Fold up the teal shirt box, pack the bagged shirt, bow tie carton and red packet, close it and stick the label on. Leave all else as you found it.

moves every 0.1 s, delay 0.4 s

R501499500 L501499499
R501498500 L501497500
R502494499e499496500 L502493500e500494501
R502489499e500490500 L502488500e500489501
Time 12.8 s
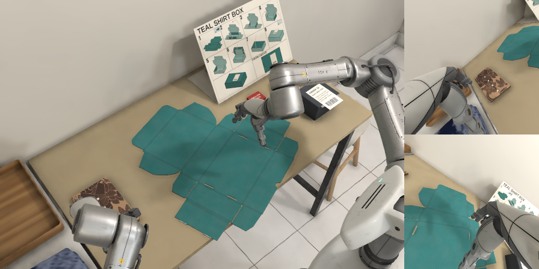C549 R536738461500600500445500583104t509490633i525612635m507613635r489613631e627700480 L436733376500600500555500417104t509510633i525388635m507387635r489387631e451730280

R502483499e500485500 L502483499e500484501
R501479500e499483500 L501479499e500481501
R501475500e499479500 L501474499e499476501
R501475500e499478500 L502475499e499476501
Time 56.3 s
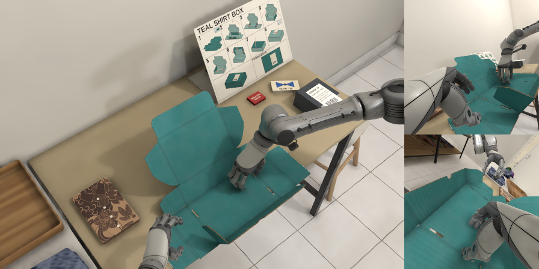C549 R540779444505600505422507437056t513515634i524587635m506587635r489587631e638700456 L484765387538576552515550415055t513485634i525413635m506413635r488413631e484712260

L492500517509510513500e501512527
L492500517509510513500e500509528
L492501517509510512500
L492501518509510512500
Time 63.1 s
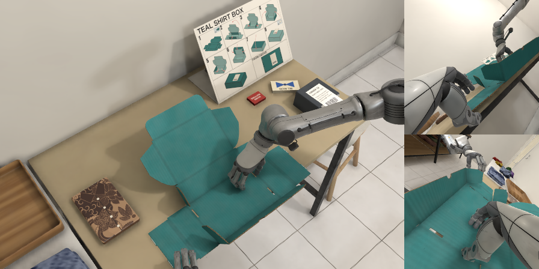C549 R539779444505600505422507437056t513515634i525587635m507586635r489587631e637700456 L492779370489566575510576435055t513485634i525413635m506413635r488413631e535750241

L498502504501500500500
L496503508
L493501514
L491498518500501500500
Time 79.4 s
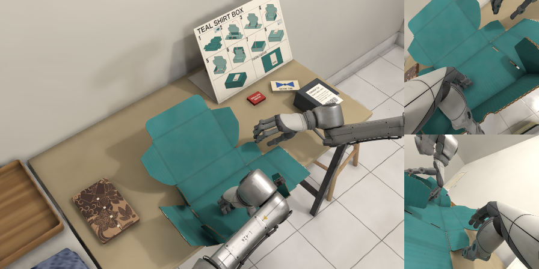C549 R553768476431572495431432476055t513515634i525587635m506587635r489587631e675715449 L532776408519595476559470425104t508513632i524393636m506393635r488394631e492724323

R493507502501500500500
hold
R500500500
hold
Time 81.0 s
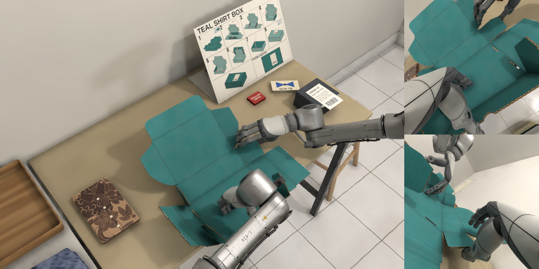C549 R539769472428569499437433461058t512513634i524587635m506587635r489587631e659718449 L532776408519595476559469425104t508513632i524393636m506393635r488394631e492724323

R464498482
R460509487
R463516490t500503500
R477513495
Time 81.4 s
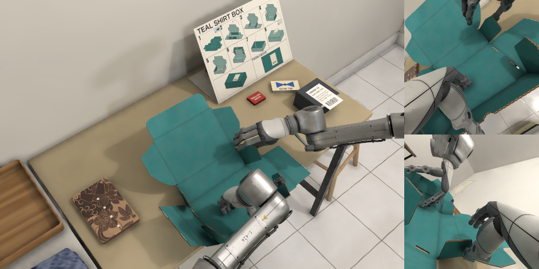C549 R535761462428569499437433462057t513514634i525587635m506587635r489587631e664717450 L532776408519595476559469425104t508513632i524392636m506392635r488394631e492724323

R493504498
R511492503t500501501
R523485506t500500501
R528486509
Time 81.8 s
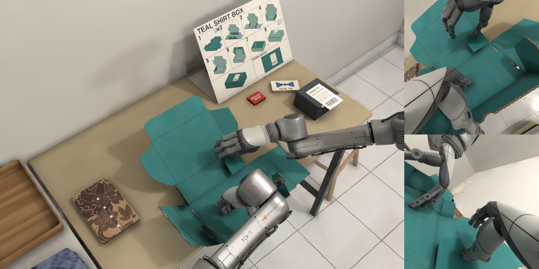C549 R519765456428569498437433461055t513516633i525587635m506587635r489587631e651721447 L532776408519595476559469425104t508513632i525393636m506393635r488394631e492724323

R529491511t500499500
R529497514t500498500
R529501515
R527504515499501500500
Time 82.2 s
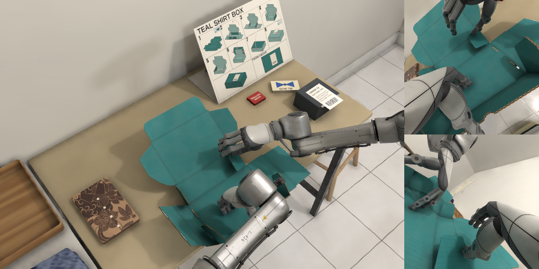C549 R523762458428569499437433461054t513517634i524587635m506587635r489587631e654720448 L532776408519595476559469425104t508513632i525393636m506393635r488394631e492724323

R524504511498502500500
R524501504496506500500
R526498496494510500500
R531496492492513500500
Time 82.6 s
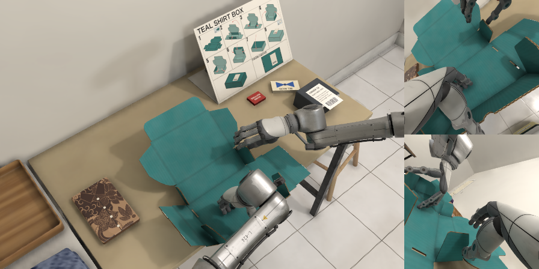C549 R536760463428569499437433462055t513516634i525587635m506587635r489587631e665716450 L532776408519595476559469425104t508513632i525393636m506392635r488394631e492724323

R534494489491515501500
R535494489490517501500
R535494489490517501500
R534495489491516501500
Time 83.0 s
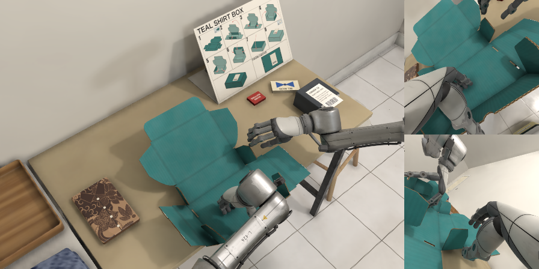C549 R548760465428569502433431473056t513515634i524587635m506587635r489587631e676718447 L532776408519595476559469425104t508513632i525393636m506393635r488394631e492724323

R531498489493514501500
R525505487495512501500
R521513484498510501500
R523522479500510500500
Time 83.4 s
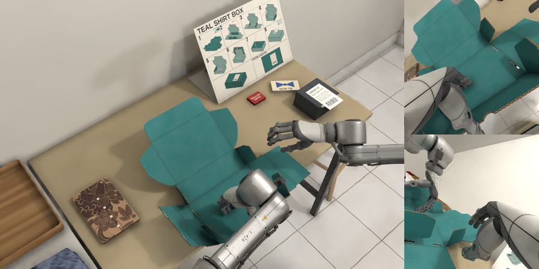C549 R562758462428569508430428497056t513515634i524587635m506587635r489587631e696727433 L532776408519595476559469425104t508513632i525392636m506392635r488394631e492724323

R527529474500511500500
R528531472500512500500
R526529474500512500500
R517523482501508501500
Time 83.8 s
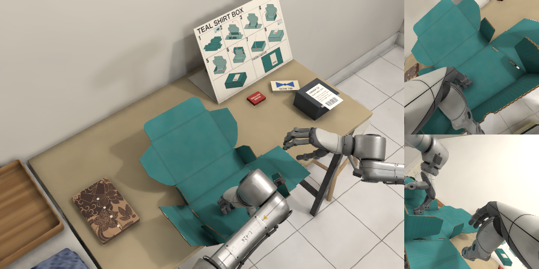C549 R575760456430569517433428516056t513515634i524587635m506587635r489587631e706739414 L532776408519595476559469425104t508513632i525392636m506392635r488394631e492724323

R507518492501503502500
R498517500501499503500
R494519503502498504500
R492514506502498504500
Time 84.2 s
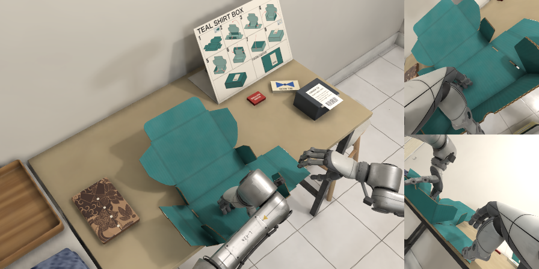C549 R586771447433569527436428526056t513515634i524587635m506587635r489587631e710751384 L532776408519595476559469425104t508513632i525392636m506392635r488394631e492724323

R491507508
R488501511500499500500
R486498513
R490498509
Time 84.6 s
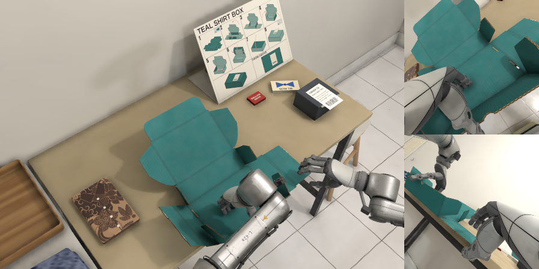C549 R587779445430566529440424525056t513515634i524587635m506587635r489587631e708754378 L532776408519595476559469425104t508513632i525392636m506392635r488394631e492724323

hold
hold
hold
R499495502500499500500
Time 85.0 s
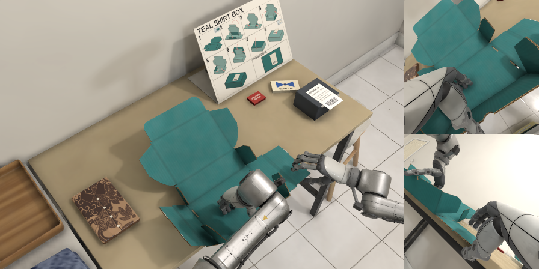C549 R582780450429564529441423524056t513515634i524587635m506587635r489587631e703755383 L532776408519595476559469425104t508513632i525392636m506392635r488394631e492724323

R497489504500498500500
R496476503500495500500
R495463500500491500500
R490455495500488500500
R485455489500487500500t500501499
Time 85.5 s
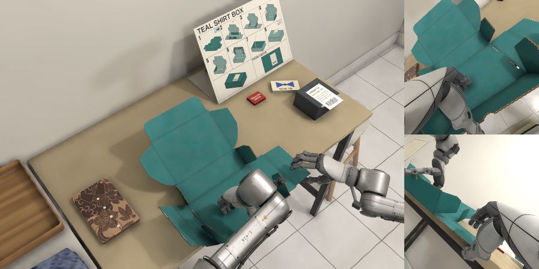C549 R582779451429564528440423524056t513515634i524587635m506587635r489587631e703755384 L532776408519595476559469425104t508513632i525392636m506392635r488394631e492724323

R479457483500487500500
R473461478500487500500t500503499
R468468475500486500500
R465476473499486500500
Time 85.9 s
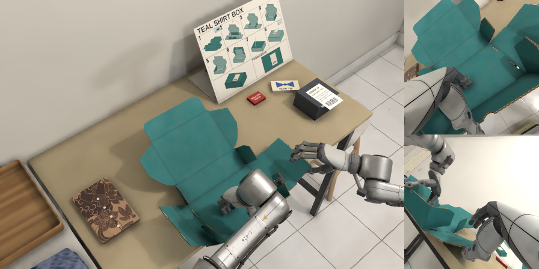C549 R580768451427564522438423518057t513514634i524587635m506587635r489587631e708747398 L532776408519595476559469425104t508513632i525392636m506392635r488394631e492724323

R463484471499487500500t501503500
R461491469500487500500
R462500469500487500500t501503500
R467505475500488500500t500503501
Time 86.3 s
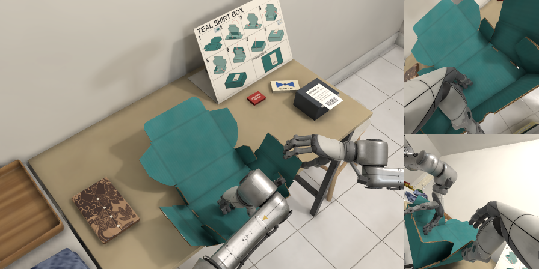C549 R569750441424564506436423504057t513514633i524587635m506587635r489587631e706737417 L532776408519595476559470425104t508513632i524392636m506392635r488394631e492724323

R488504494500492499500
R511499515500496498500t501504501
R526497529500499498500
R532495535500500498500t500501500
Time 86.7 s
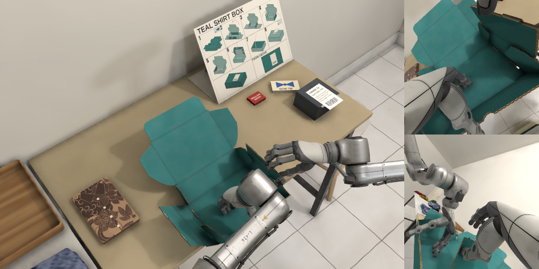C549 R553746428424564492436424492056t513514633i524587635m506587635r489587631e693734429 L532776408519595476559470425104t508513632i524393636m506393635r488394631e492724323

R534495537500501497500t500500499
R533494537500501497500t500499499
R533494537500501497500t500498500
R531495535501501497500
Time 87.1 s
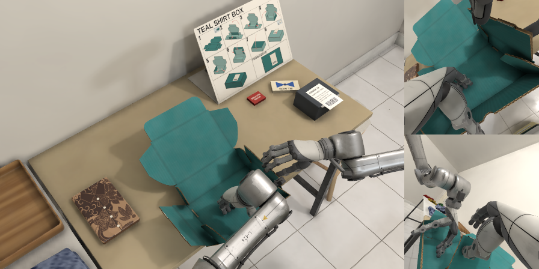C549 R555746431426566486435425487053t513517635i524587635m506587635r489587631e693724437 L532776408519595476559470425104t508513632i525392636m506392635r488394631e492724323

R519497521501500498500t500498500
R506499508
R499500500
hold
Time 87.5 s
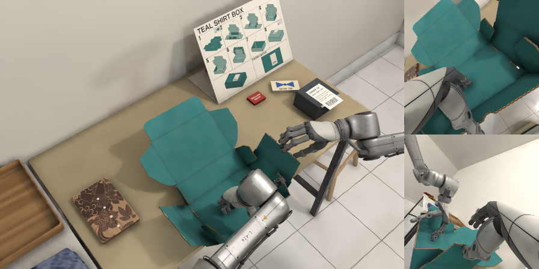C549 R570744447429569487432428488054t513517634i524587635m506587635r489587631e704708441 L532776408519595476559470425104t508513632i525392636m506392635r488394631e492724323

hold
hold
R487502503503495495500t501504500i500497500m500496500r500497500
R476504506506491490500t501507500i500493500m500493500r500493500
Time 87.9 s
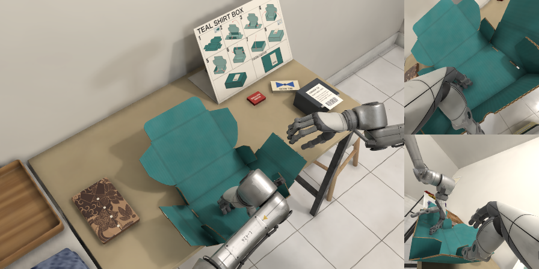C549 R575743453430570488431429487056t513515634i524587635m506587635r489587631e706702442 L532776408519595476559470425104t508513632i524393636m506392635r488394631e492724323

R471505509507489487500t502510500i500490500m500490500r500490500
R472505508507488487500t501506500i500493500m500493500r500493500
R473504508508488487500t500509499m500498499r500495500
R472504508508488487500t500498500m500499500r500499500
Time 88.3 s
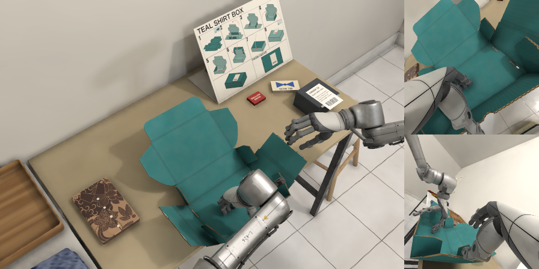C549 R572744454433573487429432482053t513516634i524585635m506585635r489586631e704700444 L532776408519595476559470425104t508512632i525392636m506392634r488394631e492724323

R472505508508489487500t500501500i500497500m500496500r500497500
R472505507507489488500i500499500m500500501
R472505507507488488500t501516497i500491498m500497499
R471505507508488487500t500500501i500499500m500499500
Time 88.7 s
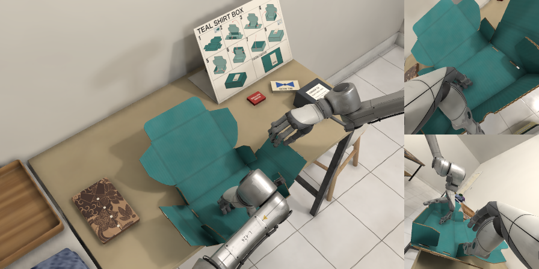C549 R561747457450586486423449463035t515526634i524577635m506578635r489577631e684686457 L532776408519595476559470425104t508513632i524393636m506393635r488394631e492724323

R471505507508489487500t500500501i500500501m500498500
R473505506508490488500t500507499i500497500m500496500
R483503504505493493500t500499500i500501500m500499500
hold
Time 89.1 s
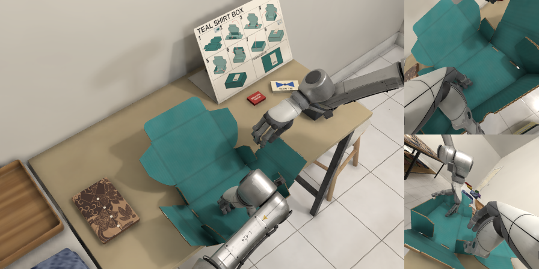C549 R551750460466593488423465447031t515528633i524574635m506576635r489575631e661675462 L532776408519595476559470425104t508513632i524393636m506393635r488394631e492724323

hold
Rm500501500
hold
hold
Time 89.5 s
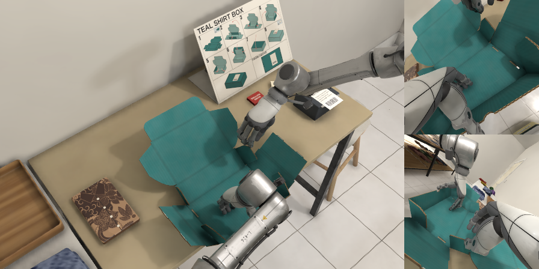C549 R542752463482598494427482434021t516534633i525571635m506572635r489574631e640669461 L531776408519595476559469425104t508513632i525393636m506393635r488394631e492724323

Lt503480502
hold
hold
hold
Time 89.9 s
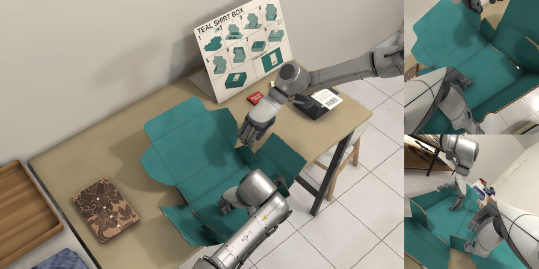C549 R542752463482598494427482434030t515528634i525574635m506574635r489574631e640669461 L532776408519595476559469425104t508513632i525393636m506393635r488394631e492724323

Lt501494501
Lt501492500
Lt502489500
hold
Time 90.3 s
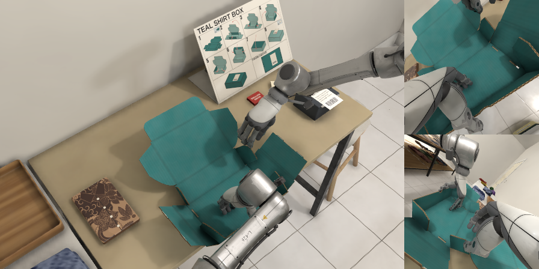C549 R542752463482598494427482434030t515528634i525574635m506574635r489574631e640669461 L532776408519595476559469425088t511497633i525392636m506392635r488394631e492723323

hold
hold
hold
Lt501490501
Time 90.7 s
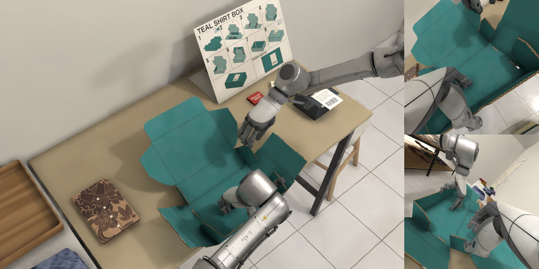C549 R542752463482598494427482434030t515528634i525574635m506574635r489574631e640669461 L531776408519595476559470425082t512491633i525392636m506393635r488394631e492724323

Lt503481501
hold
hold
hold
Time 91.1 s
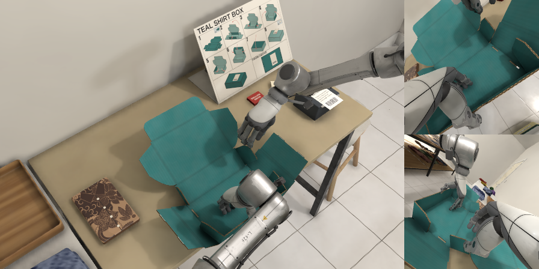C549 R542752463482598494427482434030t515528634i525574635m506574635r489574631e640669461 L531776408519595476559470425079t512488633i525392636m506393635r488394631e492724323

hold
hold
hold
hold
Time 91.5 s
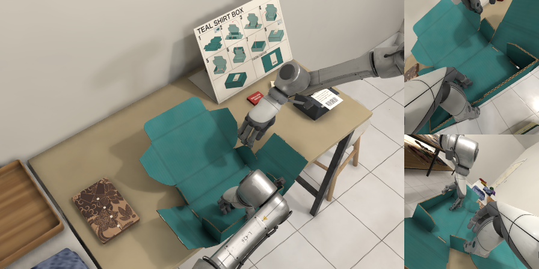C549 R542752463482598494427482434030t515528634i525574635m506574635r489574631e640669461 L531776408519595477559470425064t515472635i525392636m506393635r488394631e492724323

R495518498501501499500t500503500i500498500m500497500r500497500
R492536497501501498500t501504500i500496500m500495500r500495500
R492540497
R493532498t501504500i500496500m500495500r500495500
R496518499i500496500m500495500r500495500
Rt500503500i500496500m500495500
Rt500503500i500496500m500495500r500495500
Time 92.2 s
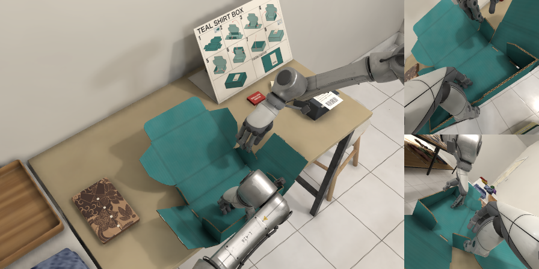C549 R540759462483598494427484434026t515530634i525572635m506571635r489572631e637674461 L532776408519595477559470425063t515472635i525392636m506392635r488394631e492724323

Rt501503500i500496500m500495500r500495500
Rt501503500i500496500m500495500r500495500
R500500499501501500500t501503500i500496500m500495500r500495500
R503501492506502500500t501503500i500496500m500495500r500495500
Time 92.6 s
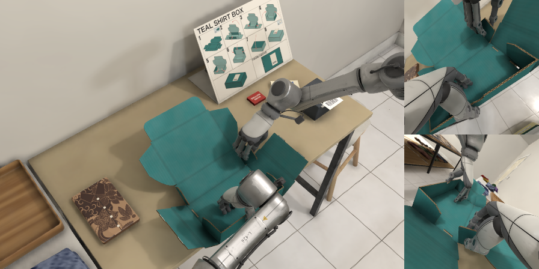C549 R539768462484598495427484434016t516534634i525567635m506565635r489566631e634680459 L531776408519595477559470425063t515472635i525392636m506393635r488394631e492724323

R506502485512503502500t500503500i500496500m500496500r500495500
R507502483515503505500t501503500i500496500m500497500
R507502486516503508500t500499500i500495500m500499500
R506504488516503509500t500501500i500499500
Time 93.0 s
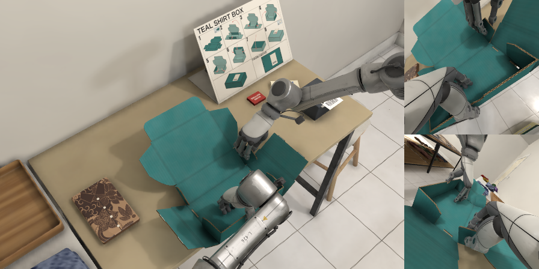C549 R539768462483598495426484434008t516537634i525563635m506560635r489561631e634680459 L531776408519595477559470425063t515472635i525392636m506393635r488394631e492724323

R505505489516503509500t501515495i499494497m500495497r500498499
R505506489516503510500t503529488i497488493m499491495r500496498
R504506490516503511500t505536482i497483491m499488494r500494497
R505507490516502511500t504534483m499488494
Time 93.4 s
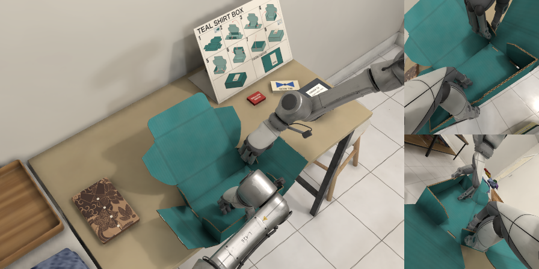C549 R541769456477596516424493436002t517538634i525558635m506556636r489556632e643676461 L531776408519595477559470425063t515472635i525392636m506392635r488394631e492724323

R506507491516501511500t504533483m500488493
R506507492515501512500t503533483
R506508492515501512500t503533483i502483492
R506509492515500512500t503533483i502484492r500493497
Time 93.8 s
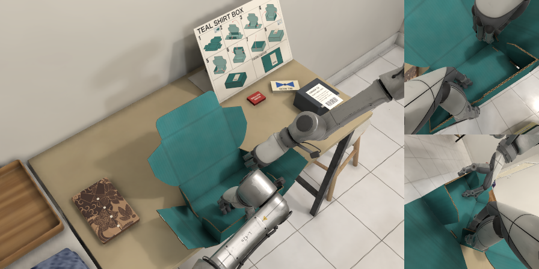C549 R543770453466587536422496437000t517541634i523555634m506555635r489556631e650681462 L531776408519595477559470425063t515472635i525392636m506393635r488394631e492724323

R504510493515500512500t503533483
R503512495511500509500t503533483i499485492
R502512497506500505500t503533484m497487493
R501508499t502533483
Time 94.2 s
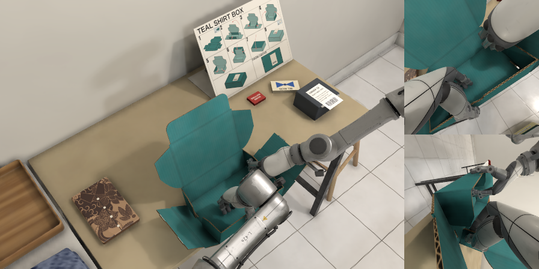C549 R545773451453567557421497438000t517542633i520554633m508555635r488556631e658694459 L531776408519595477559470425063t515472635i525393636m506393635r488394631e492724323

Rt502533483i502484492m499488493
Rt502533484i502483492r501493497 Lt501496500
Rt502533483 Lt501492499
Rt501533484i500485493 Lt502490499
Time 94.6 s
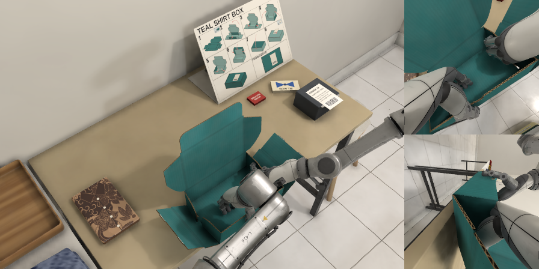C549 R546776449445551566422497437000t517542633i519555633m506555635r488556631e664707454 L532776408519595477559470425063t515472635i525392636m506392634r488394631e492724323

Rt501533484i498487494
Rt501533483 L500510497t500503499i500499499m500503501r500502500
Rt501533483 L501497496497501498500t499506499i500503499m500507501r500505500
Rt501533483i495488494 L502479494499502500500i500507499m500511501r500508500e492488501
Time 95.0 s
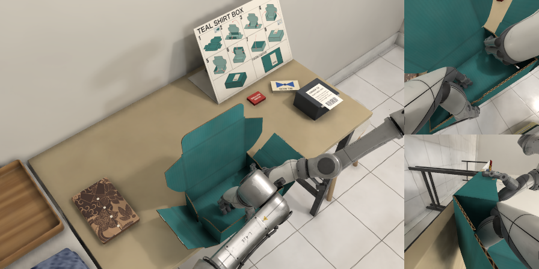C549 R546776449445552566422497437000t517542633i523555634m504555635r488555631e664707455 L532776408519595477559470425063t515471635i525392636m506392634r488394631e492724323

R501506500t504535482i494486492m501490494r500495498 L503459492505504503500t498511500i500510500m500512500r500510500e488482498
Rt504534482i495485492 L502449490510506507500t498512500i500510500m500511500r500511500e485481493
Rt504534483i498483491m501489494 L497456490512509507500t498511500i500510500m500511500r500511500e484483486
Rt504533484i501481491r501496498 L490467492512511506500t499508500i500511500m500505500r500505500e483485478
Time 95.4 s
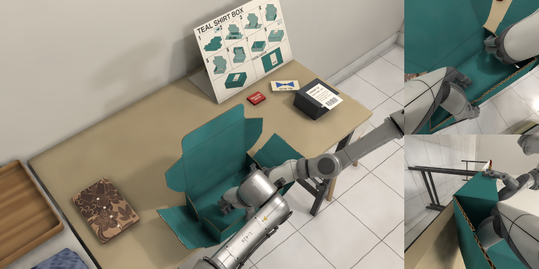C549 R546776449445552566422497438000t517541633i527554634m504555635r488555631e664707455 L532775407519595476558469425063t515472634i525392635m506394635r488396631e492724323

Rt503533483i497482491 L482478494512513504500i500506500m500505500r500504500e482486469
Rt503533483 L477484494512514503500i500506500
Rt503533483 L475488494512515503500t501488499i500506500m500504500
Rt503533483i496483491 L474489494512516503500t500499500i500501500m500501500
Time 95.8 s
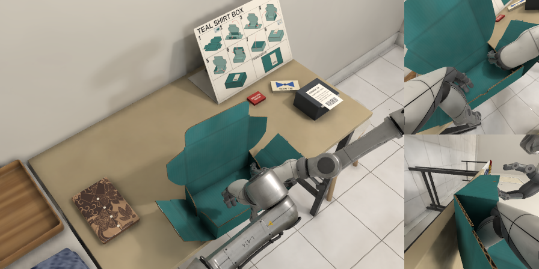C549 R546776449446553565422497438000t517543633i524556634m504555635r488554631e664707455 L531758404509599487553484417062t513484634i525404635m506408635r489409631e486717319

Rt503533483 L474489495512515502500t500498500i500500501
Rt503533483 L475489495512515502500i500499500
Rt503533483i498482491 L475490495512515502500t500501500
Rt503532484 L474490495512515503500
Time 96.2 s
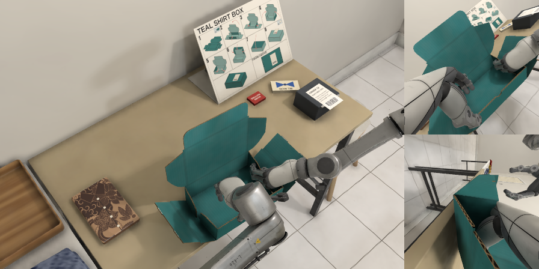C549 R546776449446553566422497438000t517542633i525556634m504555635r489554631e664707455 L524751403503600501539500408059t512488634i525412635m506413635r489412631e479711304

Rt503532484 L472492494511515502500
Rt503532483 L471494492511516501500
Rt503532483 L469500487510516500500
Rt503532483 L467506482510517499500
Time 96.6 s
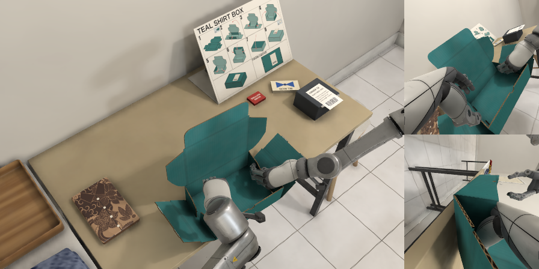C549 R546776449446553565422497438000t517543633i522556634m504555635r489554631e664706455 L513746401501598518516518403055t513485634i525413636m506414635r489413631e476705286

Rt502532484 L467509481509516498500
Rt502532484r500496498 L467509482507515497500
Rt502532484e501509496 L465509481507515497500e491444519
Rt502532484 L461510479507515497500e495466521
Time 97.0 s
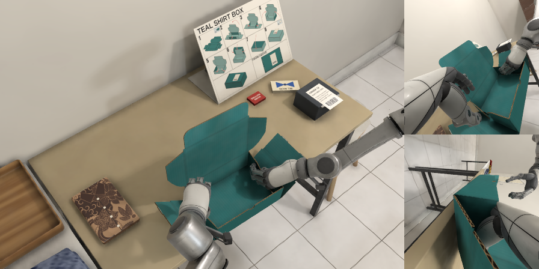C549 R546776449446553565422497438000t517543633i523556634m504555635r489554631e664707455 L499743398505594534490535407055t513485634i525414635m506413635r489413631e474694272

Rt502532484r500497499 L466519476505515498500e495490522
Rt502532484 L469526480502511499500
Rt502532484 L477537486499505500500
Rt502532484r500496498 L487548492496500502500
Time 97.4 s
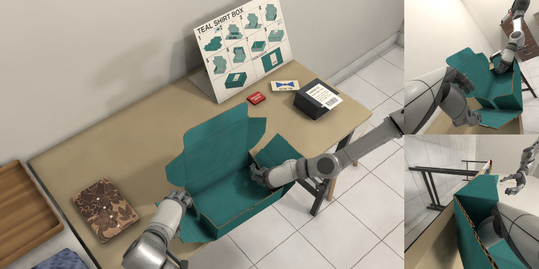C549 R546776449446553566422497438000t517543633i523556634m504555635r489555631e664706455 L485747390516588544471547417055t513485634i525414635m506413635r489413631e471673272

Rt501532484 L495542497495497502500
Rt501532484 L500521499
Rt501532484
Rt501532484r500497499 L502499500
